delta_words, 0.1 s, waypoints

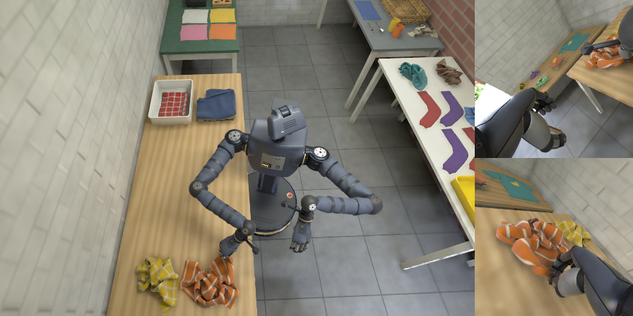R -52 1355 269, -6 100 -8, -86 -9 -51, 0, tips 18 47 120, 22 61 126, 4 59 126, -13 54 122, -28 55 109. L 256 1220 303, -2 100 -8, 27 8 96, 52, tips 15 -13 124, 21 -80 125, 4 -81 125, -13 -80 122, -27 -82 110. Base. Camera 1423, -1 85 53, 100 1 0

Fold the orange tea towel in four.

R left 3 up 15 away 1 tipaway 1 cw 2 tipright 1t501517491i498482493m500491496r500501500l500500500 L left 1t500500500i500500500m500500500r500500500l500500500 B501500500
